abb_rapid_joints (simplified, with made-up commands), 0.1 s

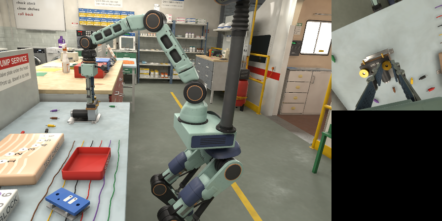R joints 22 29 -3 85 2 66 -15, 528 -218 130, 2 0 -100, 17 99 0, 29. Torso joints 224. Base. Camera 397 1007 455, -21 -93 -31, -98 21 5
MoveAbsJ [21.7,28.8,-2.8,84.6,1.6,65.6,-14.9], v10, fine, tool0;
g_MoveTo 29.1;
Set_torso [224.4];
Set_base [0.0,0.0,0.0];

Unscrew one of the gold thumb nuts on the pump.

MoveAbsJ [25.7,28.9,3.0,84.5,-1.7,66.0,-41.5], v300, fine, tool0;
g_MoveTo 23.7;
Set_base [-0.1,0.0,0.0];
